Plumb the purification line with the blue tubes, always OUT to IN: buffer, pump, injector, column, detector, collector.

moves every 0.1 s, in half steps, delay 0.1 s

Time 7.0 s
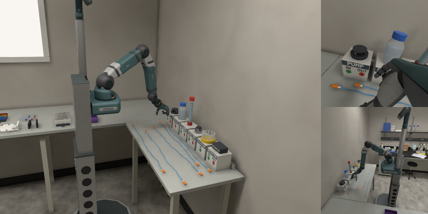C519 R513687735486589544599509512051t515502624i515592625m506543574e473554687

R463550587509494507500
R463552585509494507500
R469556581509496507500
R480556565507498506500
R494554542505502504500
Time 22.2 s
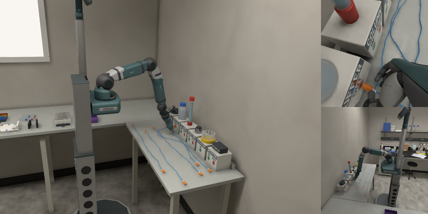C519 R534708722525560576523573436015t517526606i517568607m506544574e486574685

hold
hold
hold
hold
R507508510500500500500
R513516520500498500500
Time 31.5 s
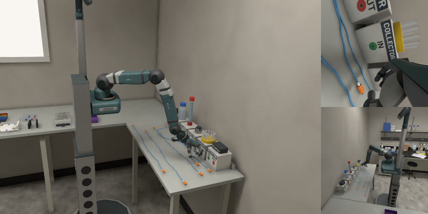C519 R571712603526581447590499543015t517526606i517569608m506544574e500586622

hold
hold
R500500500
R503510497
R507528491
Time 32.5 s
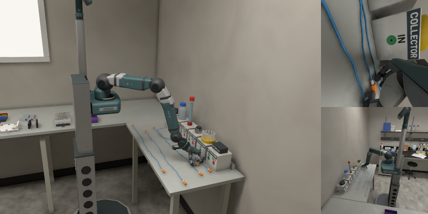C519 R573721601527580446590500544015t517526606i517568607m506544574e501596621

Rt500505500i500495500
hold
Rt501504500
Ri501495500
hold
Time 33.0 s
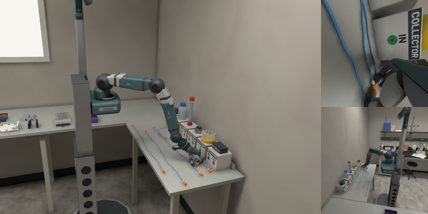C519 R573721601527580446590500544009t517530606i518565607m506543574e501596621

Rt500501500i500495500
Rt500503500i500495500
hold
Rt500503500i500495500
Rt501504498i501495498
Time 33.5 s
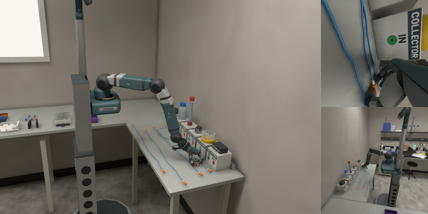C519 R573721601527580446590500544004t517533607i518559608m506543574e501596622

Rt502515492i503486492m500500497
Rt503524484i505478484
Rt504526482i506477482m500500497
R500496500i506476482m500500497
R500490500t504526482m500500497
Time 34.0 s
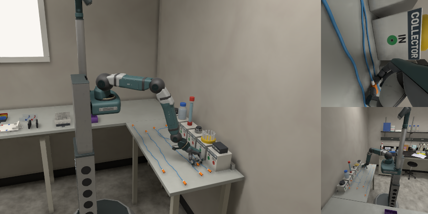C519 R573721601527580446590500544002t517534607i518558608m506543571e501596621

R500480500t503525482i505477483m500500497
R500472500t502522485i505480486m500500497
R497462503t500518488i503484490m500500497
R490460507500498500500t500514492i503487493m500500497
R490462507i502488493m500500497
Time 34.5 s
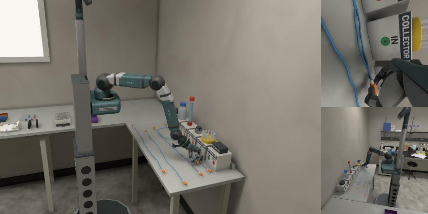C519 R572714602527580446590500545002t520534607i519557608m506544566e500587622

R492472506t500513492
R497484503
Rm500501499
R500500500
Rt504511495m500501499
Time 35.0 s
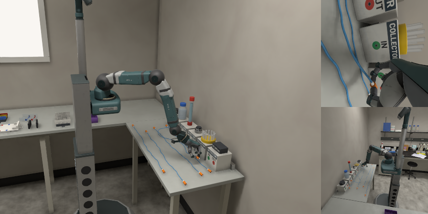C519 R571709603527580446589500545000t516536605i527556608m506544563e500583623

R496496499
R478480498499500502500t505511495i494488492
R457464498499500504500
R431460503499500504500
R410466510498500506500t506513494i499485490
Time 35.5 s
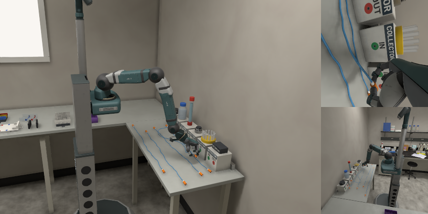C519 R565704603526580445589501545001t517535606i523557608m506545562e498575622

R399478517498498508500t505516491i500483488
R398486523498498508500t505519489i502481487
R401490532498494506500t503522486i505481487
R406492544498492506500t501525484i505480485
R417494559498488508500t501526482i506478483
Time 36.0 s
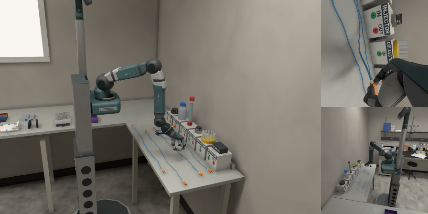C519 R541699609524580445588506547001t523534607i519556608m506545562e495565623

R425496572498482508500
R441496585498478508500
R452498595498474508500i506478482
R461500599498472506500
R467502603498470506500
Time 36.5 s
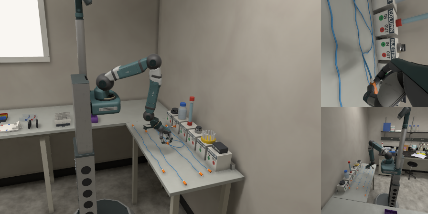C519 R523698629528581448577513562000t524535607i519556607m506545562e495562635

R469500603498468506500
R468500605498466506500
R466500605496466505500
R464500604496466505500
R462500604496466505500t498525483
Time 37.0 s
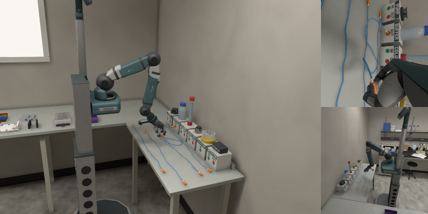C519 R513698658540581457553518583000t524535607i519556607m506545562e491560660

R458500603496464505500
R455500601496464505500
R453500601496466505500
R453500601496466505500
R451500600496464505500
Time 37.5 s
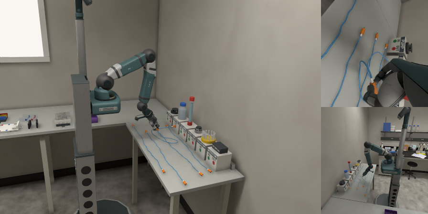C519 R504698682548581467526523594000t524535607i519556607m506545562e484559677

R449500598495466503500
R449500598495466503500
R453502601495468503500
R457504602495470503500
R468508605495474503500
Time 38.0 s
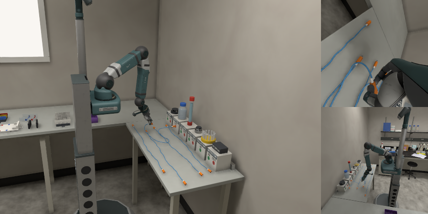C519 R491698710554581480492529595000t524535607i519556607m506545562e467557696

R483512605495476503500
R499516606495482503500t498524483i506477481
R516520604495486503500
R532524599495492503500
R547524592496494501500
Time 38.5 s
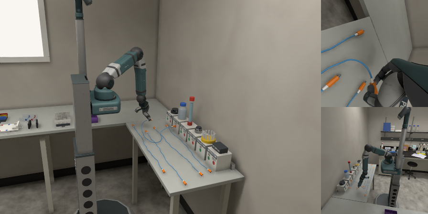C519 R491703738556582485475534591000t523535607i519556607m506545562e461564705

R560524581496498501500
R569524572496500501500
R576520561496504501500
R579518552496504501500
R570514539498504501500t497524483
